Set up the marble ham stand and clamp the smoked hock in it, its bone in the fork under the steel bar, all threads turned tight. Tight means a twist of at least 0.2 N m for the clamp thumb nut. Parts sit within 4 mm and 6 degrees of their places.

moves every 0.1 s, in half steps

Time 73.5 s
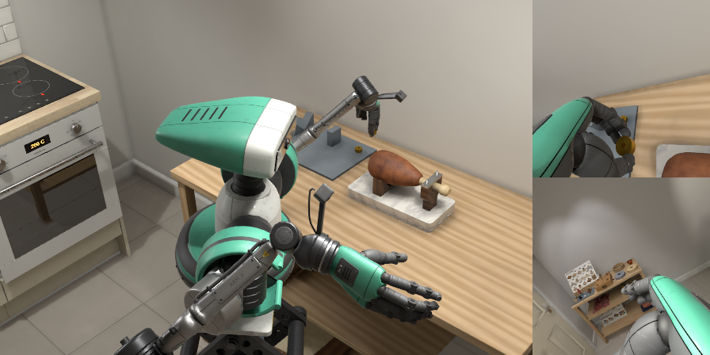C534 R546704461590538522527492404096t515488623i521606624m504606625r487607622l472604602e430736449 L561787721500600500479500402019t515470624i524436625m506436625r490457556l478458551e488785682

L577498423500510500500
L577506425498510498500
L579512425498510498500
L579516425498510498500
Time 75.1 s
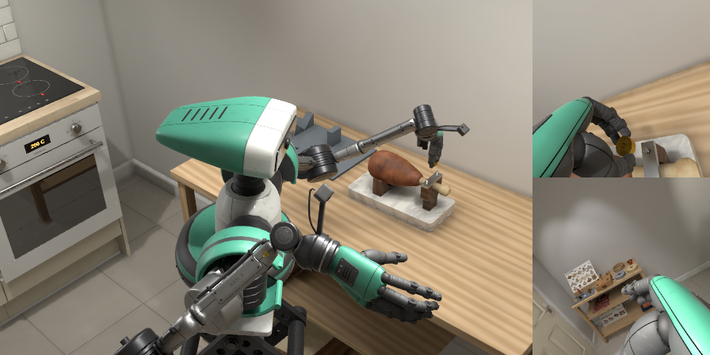C534 R546704461590538522527492404096t515488623i521606624m504606625r487607622l472604602e430736449 L602792681500600500462500407019t516470624i524436625m505437625r490457556l478458551e517782670

L516508480
L514508484
L508506492
L500508500
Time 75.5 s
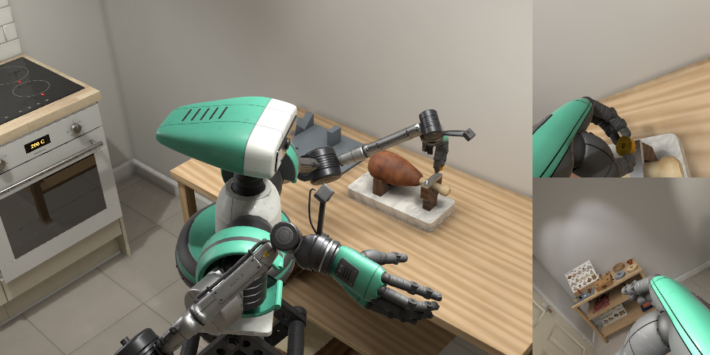C534 R547704460590538522527492404096t515488623i521606624m504606625r487607622l472604602e430736449 L605794677500600500462500407019t516470624i524436625m505437625r490457556l478458551e519783668

L496508506
L498506506
L500506502
L500508498
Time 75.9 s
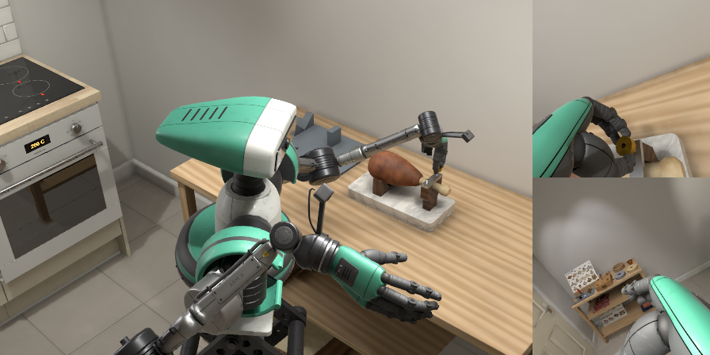C534 R546704461590538522527492404096t515488623i521606624m504606625r487607622l472604602e430736449 L604796678500600500462500407019t516470624i524436625m505437625r490457556l478458551e518783668

L500510498
L500510500
hold
hold
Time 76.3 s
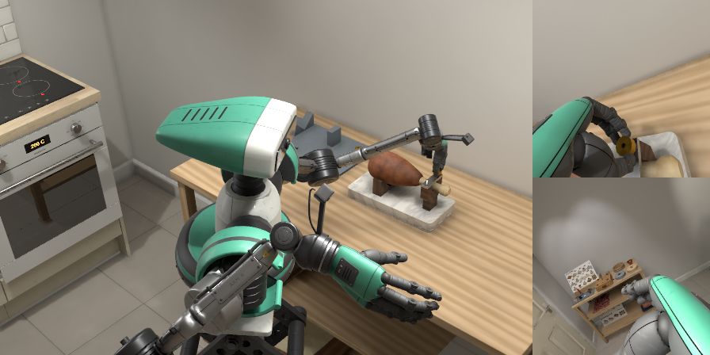C534 R547704461590538522527492404096t515488623i521606624m504606625r487607622l472604602e430736449 L604798678500600500462500407019t516470624i524436625m505437625r490457556l478458551e518784668

Lt500487496
hold
L500498500500508500500
L500498500500546500500
L500498500500586500500e437492549
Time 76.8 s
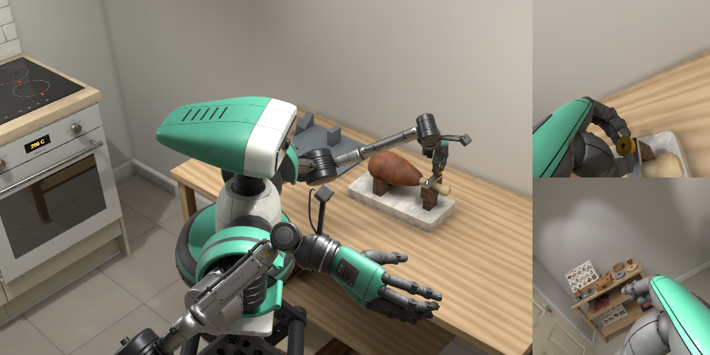C534 R547704460590538522527492404096t515488623i521606624m504606625r487607622l472604602e430736449 L604798678500600500449500414019t515470624i524436625m505437625r490457556l478458551e515784670

L498498500500606500500t500486496i499508498m501506498
L498498500498612500500t500483495i498509497m501507497
L500498500498612500500t500481494i498511497m500508497
L500498500498610500500i498511496
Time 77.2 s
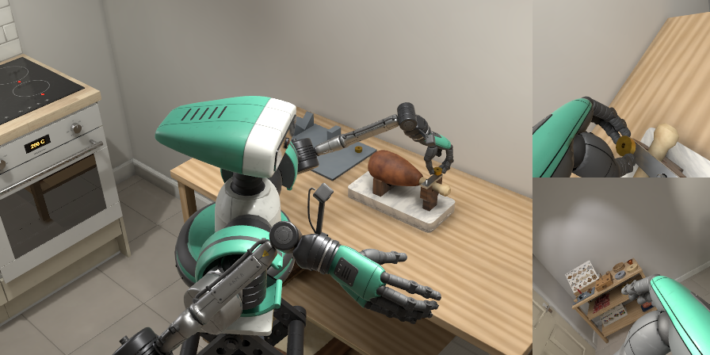C534 R546704461590538522527491404096t515488623i521606624m504606625r487607622l472604602e430736449 L604798678499600500405499468019t515470624i524436625m506437625r490457556l478458551e503781680

L500498500498610498500
L500498500498610498500t501482494i499510497
L500498500500610500500
L500498500500604500500t501486496i499507498m500506498
